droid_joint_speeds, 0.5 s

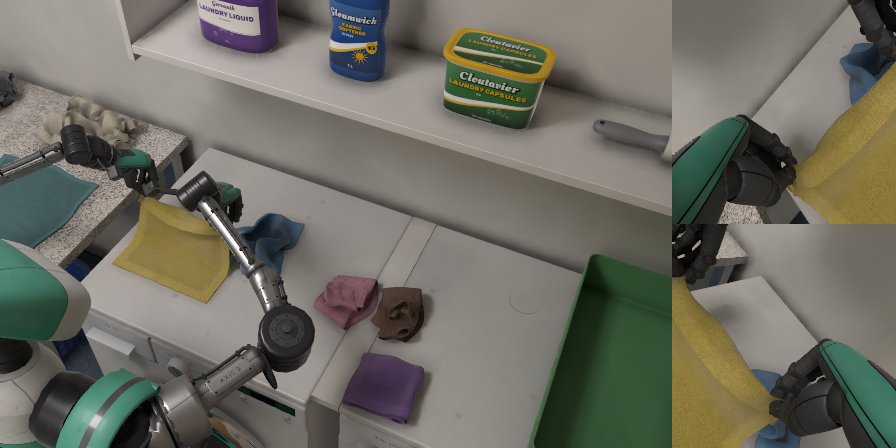R joints 105 33 -75 96 67 -79 45, 598 -38 984, 1 0 -100, 95 31 1, 0, tips 16 37 124, 21 51 125, 5 50 126, -13 47 122, -28 49 109. L joints 103 51 -72 100 74 -75 31, 604 161 985, 2 -1 -100, -95 32 -2, 0, tips 18 -48 121, 23 -59 127, 4 -53 125, -12 -49 122, -27 -50 110. Torso joints 161. Base. Camera -224 -719 2066, 62 30 -72, 44 -90 0

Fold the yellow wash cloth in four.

[-0.09, 0.03, -0.05, -0.03, 0.10, 0.12, -0.25, 1.00, 0.000, 0.000, 0.000, 0.000, 0.000, 0.000, 0.000, 0.000, 0.000, 0.000, 0.000, 0.000, 0.000, 0.000, 0.000, -0.11, 0.01, -0.01, -0.03, 0.09, 0.08, -0.25, 1.00, 0.000, 0.000, 0.000, 0.000, 0.000, 0.000, 0.000, 0.000, 0.000, 0.000, 0.000, 0.000, 0.000, 0.000, 0.000, 0.001, 0.000, 0.000, 0.000]
